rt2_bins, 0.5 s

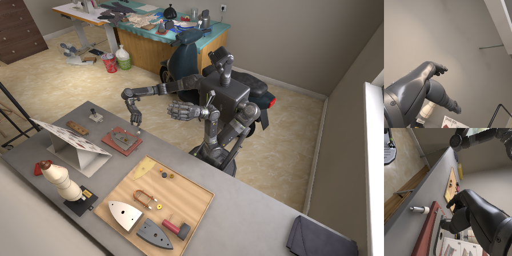R 484 -391 97, 55 24 -80, -20 97 16, 22, tips 15 21 124, 15 73 125, 6 44 74, -10 40 66, -22 39 59. L 462 1 508, 53 -83 16, -69 -54 -49, 96, tips 15 12 123, 21 -106 124, 4 -106 125, -13 -107 122, -28 -104 102. Base. Camera 910 508 1088, -51 -44 -74, -68 74 3

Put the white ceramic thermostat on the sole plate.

0 123 132 114 117 87 189 196 128 128 128 128 128 128 128 128 128 128 128 128 128 128 128 128 128 128 128 128 128 0 128 128 128 128 128 128 128 128 128 128 128 128 128 128 128 128 128 128
